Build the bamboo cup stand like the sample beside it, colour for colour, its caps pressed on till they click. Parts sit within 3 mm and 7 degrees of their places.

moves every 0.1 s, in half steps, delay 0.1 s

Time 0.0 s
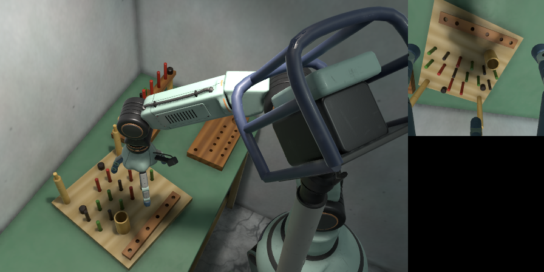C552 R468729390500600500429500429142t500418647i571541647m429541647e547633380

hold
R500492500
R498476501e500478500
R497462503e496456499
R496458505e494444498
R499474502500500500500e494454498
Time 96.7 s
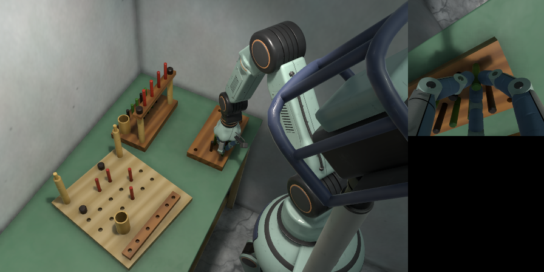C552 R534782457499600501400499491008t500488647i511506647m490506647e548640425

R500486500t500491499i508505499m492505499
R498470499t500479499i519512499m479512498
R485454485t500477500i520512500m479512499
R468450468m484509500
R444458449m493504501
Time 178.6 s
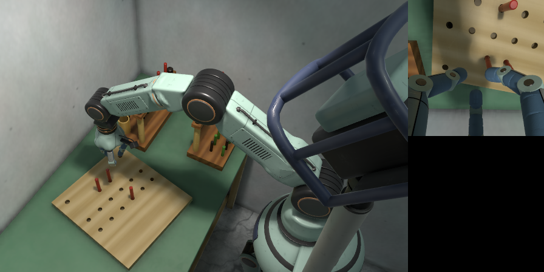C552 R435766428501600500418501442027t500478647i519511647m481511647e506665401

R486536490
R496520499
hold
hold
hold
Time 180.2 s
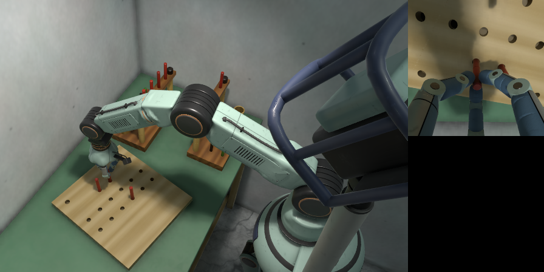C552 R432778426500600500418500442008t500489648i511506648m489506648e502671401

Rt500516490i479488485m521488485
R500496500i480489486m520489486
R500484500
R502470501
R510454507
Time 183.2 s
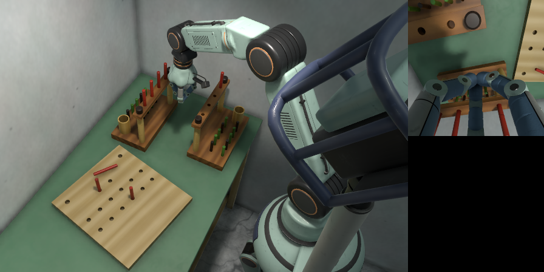C552 R493733472500600500408500461001t500493646i508504647m492504647e544633412

R461524475496532505500i509505500m491505500
R466520480496534505500
R469518483496534505500
R473516484496534505500
R477514485495536505500
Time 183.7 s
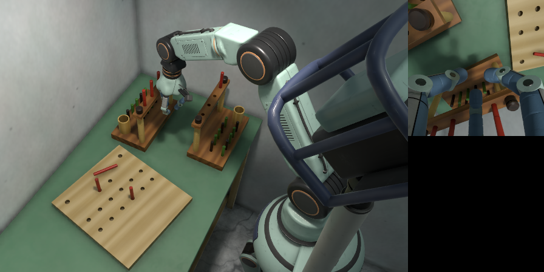C552 R482739465496600498400496492026t500479646i518510646m482510646e538637412

R479514486495536503500
R480514488495534503500
R480512488495534505500
R482510489495536505500
R482510489495536503500
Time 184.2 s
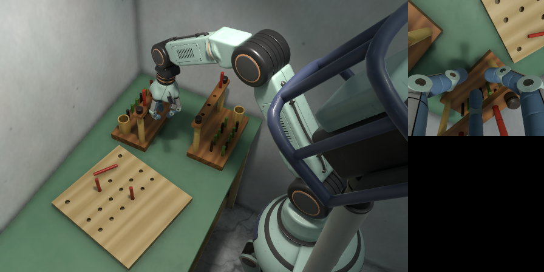C552 R476743462491599495404493525026t500479646i518510646m482510646e536638413

R482512489493534502500
R482512491493534502500
R484510491493534502500
R484510489493534502500
R484510489493534504500
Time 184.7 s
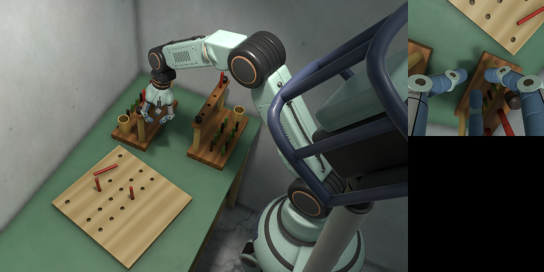C552 R472746459488599493415493553026t500479646i518510646m482510646e535640413

R484510489493534504500
R484510491493534502500
R484510491491534502500
R484510491491534502500
R484510489491534502500
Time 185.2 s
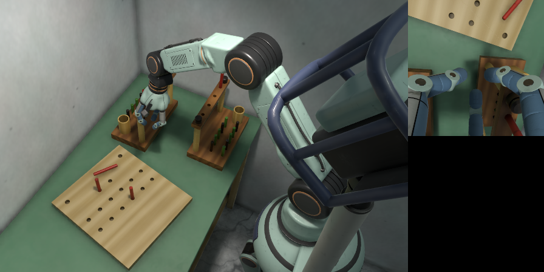C552 R468748456483598490437496577026t500479646i518510646m482510646e533641413

R486510490491534502500
R486510492489534501500
R484510491489534501500
R484510491490534499500
R484510489490534499500
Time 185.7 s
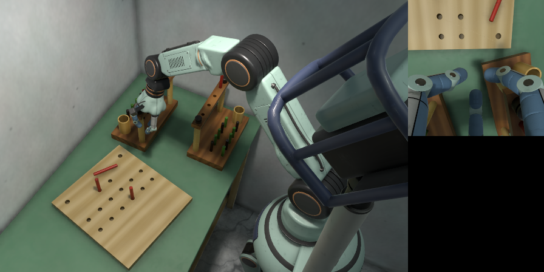C552 R463751454478597488465504594026t500479646i518510646m482510646e531643414

R484510489489534501500
R484512489489534501500
R486512492489532501500
R484510491490532499500
R484510491488534499500
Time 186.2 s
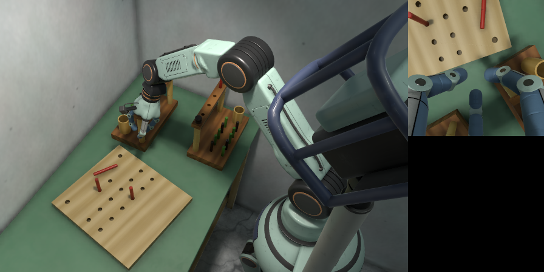C552 R458754451474595485499515599026t500479646i518510646m482510646e529645414

R484512491487534501500
R484512491487532501500
R482512489488532499500
R482512489488534499500
R482512491486534498500
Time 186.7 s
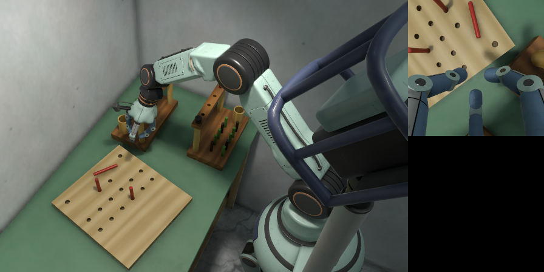C552 R453757448470594483529526592026t500479646i518510646m482510646e526647415

R482514491486532498500
R480516490485532500500
R478516490485532500500
R478518490486532498500
R478520490486532498500
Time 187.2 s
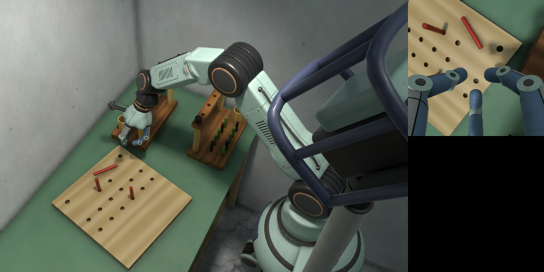C552 R448761446466592481553536576026t500479646i518510646m482510646e524650415

R474522489486532498500
R470526487484532498500
R462534487484530498500
R456546486486528498500
R452560484492518500500
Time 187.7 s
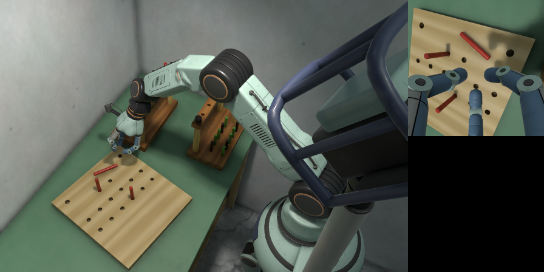C552 R439769442462590478575544549026t500479646i518510646m482510646e517660417

R452570484
R466564488
R483548493
R496526499
hold
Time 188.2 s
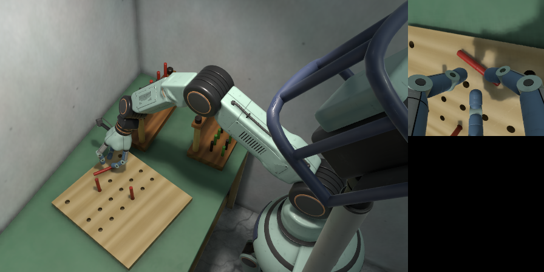C552 R430784439461589478578545544026t500479646i518510646m482510646e510672417

hold
hold
hold
R500504500
R500508500
R500510500
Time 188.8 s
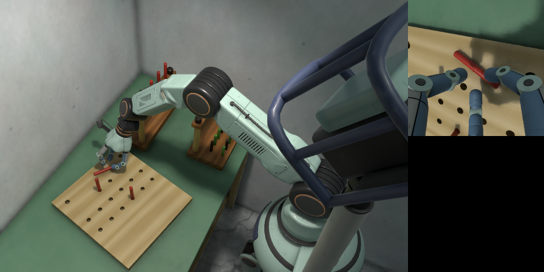C552 R431785439460589478577545544026t500479646i518510646m482510646e510672418

R500512500
R500512500
R501512502
R501512502
R500512500
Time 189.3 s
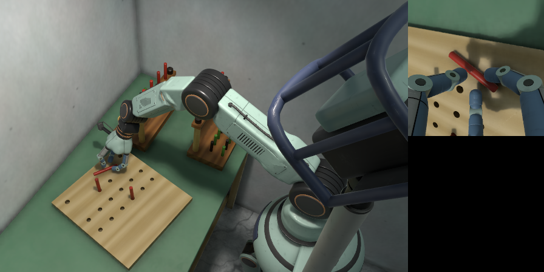C552 R431789440460589478577545544026t500479646i518510646m482510646e509675418

R501510498
R501510498
R500512500
R500514500
R500510500
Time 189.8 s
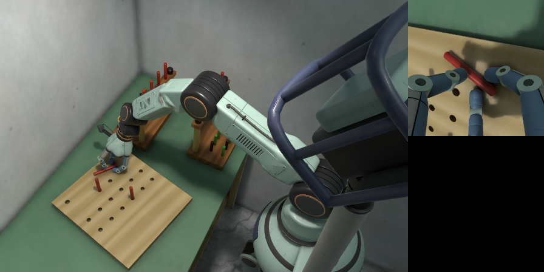C552 R431791439460589478577545544025t500479646i518509646m482509646e509677419

R500498500
Ri501502501m500502501
Rm500502501
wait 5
R500498500
hold
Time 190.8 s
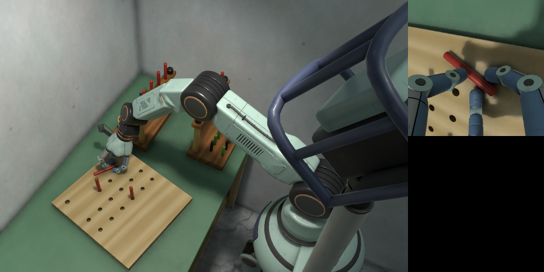C552 R431791439460589478577545544026t500479646i518510646m482510646e509676419

hold
hold
Ri496498500m504497500
Ri493496497m507496497
hold
Ri493496497m507496497
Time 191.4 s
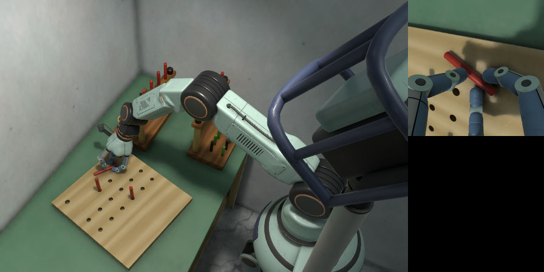C552 R431791439460589478577545544018t500479646i513507645m487508645e509676419

Ri493496496m506496496
Ri493496496m506496496
Ri493497496m506496496
Rm507498496
Rm507499497
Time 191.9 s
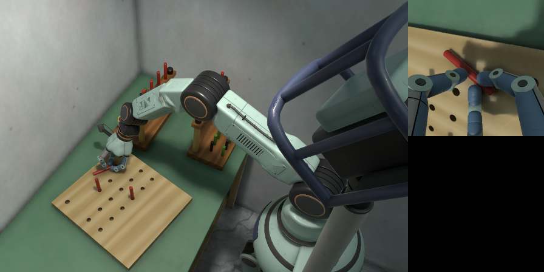C552 R431791439460589478577545544013t500479646i510504643m489504643e509676419

hold
hold
R500494500
R500484500498502499500
R500472500
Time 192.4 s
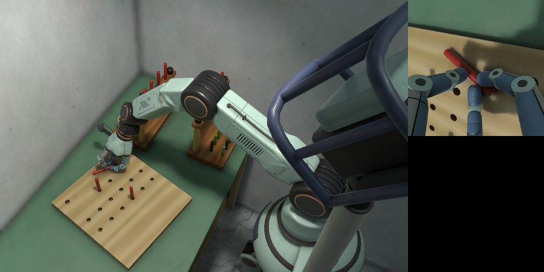C552 R431789439460589478578546543013t500479646i510504643m489504643e509675418

R500462500
R500456500
R500460500
R498474499
hold
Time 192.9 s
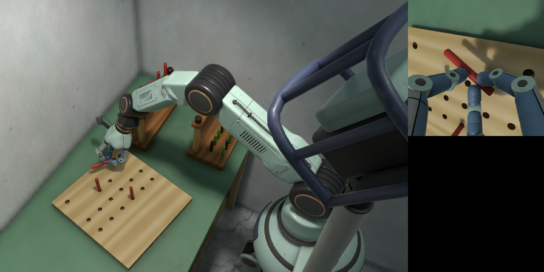C552 R431780439460589478578546543013t500479646i510504643m489504643e511669417

hold
hold
R510490503
R522476504501498498500
R540456505502496494500
